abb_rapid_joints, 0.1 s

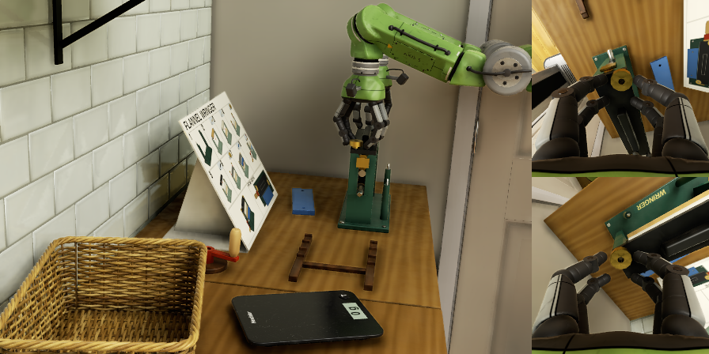R joints -7 28 49 34 123 144 67, 629 -130 1101, 0 0 -100, 45 89 0, 35, tips 19 -26 146, 18 26 146, -18 24 146, -18 -24 146. L joints -11 36 39 34 125 141 -63, 645 92 1102, 0 0 -100, 94 -33 0, 35, tips 18 25 146, 18 -26 146, -18 -24 146, -18 24 146. Torso joints 842. Base. Camera 581 1712 1442, 16 -95 -26, -98 -18 5
T_ROB_R: MoveAbsJ [-7.1,28.0,49.2,34.2,122.9,144.0,67.1], vmax, fine, tool0;
T_ROB_R: g_MoveTo 35.3;
T_ROB_R: Set_thumb [18.8,-25.6,146.5];
T_ROB_R: Set_index [18.4,25.7,146.2];
T_ROB_R: Set_middle [-18.4,23.7,146.1];
T_ROB_R: Set_ring [-18.4,-23.8,146.1];
T_ROB_L: MoveAbsJ [-10.7,36.4,39.2,34.0,124.9,141.4,-63.4], vmax, fine, tool0;
T_ROB_L: g_MoveTo 35.2;
T_ROB_L: Set_thumb [18.3,25.3,146.4];
T_ROB_L: Set_index [18.4,-25.9,146.1];
T_ROB_L: Set_middle [-18.4,-23.7,146.2];
T_ROB_L: Set_ring [-18.4,24.0,146.2];
Set_torso [842.2];
Set_base [0.0,0.0,0.0];

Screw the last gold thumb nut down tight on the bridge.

T_ROB_R: MoveAbsJ [-8.0,28.3,52.5,28.5,126.0,140.1,40.5], vmax, fine, tool0;
T_ROB_R: g_MoveTo 35.4;
T_ROB_R: Set_thumb [18.8,-25.4,147.0];
T_ROB_R: Set_index [18.4,26.2,146.1];
T_ROB_R: Set_middle [-18.4,24.9,146.7];
T_ROB_R: Set_ring [-18.4,-24.5,146.2];
T_ROB_L: MoveAbsJ [-10.6,40.9,31.1,38.3,124.0,142.7,-35.8], vmax, fine, tool0;
T_ROB_L: g_MoveTo 34.5;
T_ROB_L: Set_thumb [18.3,25.0,146.3];
T_ROB_L: Set_index [18.4,-26.1,146.0];
T_ROB_L: Set_middle [-18.4,-24.6,146.4];
T_ROB_L: Set_ring [-18.4,24.8,146.4];
Set_base [-0.1,0.0,0.0];
